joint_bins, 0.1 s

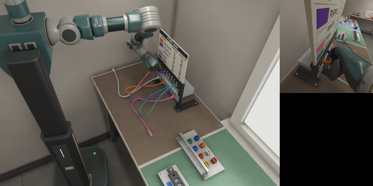R joints -8 93 -42 103 -126 83 18, 209 -610 979, 12 -46 -88, -93 -35 5, 3, tips 17 34 106, 18 57 107, 7 45 63, -11 43 55, -22 42 51. Torso joints 881. Base. Camera -835 -306 1908, 67 -12 -73, -18 -98 0

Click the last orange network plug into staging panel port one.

128 128 128 128 128 128 128 0 128 130 127 128 126 127 128 128 128 128 128 128 128 128 128 128 128 128 128
